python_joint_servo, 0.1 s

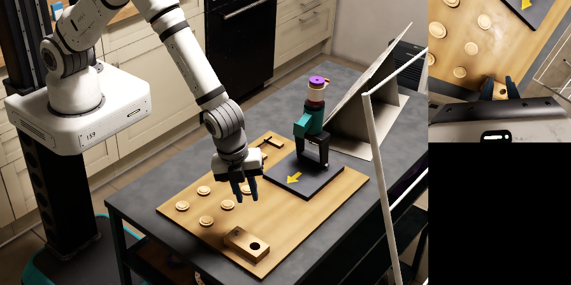R joints -1 41 99 18 30 40, 659 43 116, 19 15 -97, 79 57 24, 26. Torso joints 568. Base. Camera 1266 -724 969, -55 60 -58, 74 67 -2
arm.servo_j([-0.016, 0.720, 1.731, 0.307, 0.518, 0.706])
arm.gripper.move(0.026)
torso.move(0.568)
base.move(0.000, 0.000, 0.000)

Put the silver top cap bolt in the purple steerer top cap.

arm.servo_j([0.007, 0.809, 1.611, 0.128, 0.644, 0.604])
